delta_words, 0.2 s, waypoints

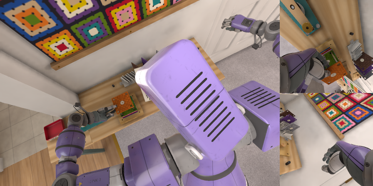R 377 728 630, -27 77 58, -78 -52 33, 12, tips 15 33 125, 24 61 125, 7 60 125, -10 40 66. L -269 787 207, 89 7 46, 6 -100 4, 2, tips 15 -39 124, 24 -56 125, 6 -56 125, -10 -43 56. Base. Camera 926, -15 93 34, 99 16 0

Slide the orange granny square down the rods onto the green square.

R right 0 close 1t500501500i500500500m500500500r500500498 L right 2 down 23 tipnear 2 tipleft 4 close 2t501487496i499506498m500505498r500501500 B500500500
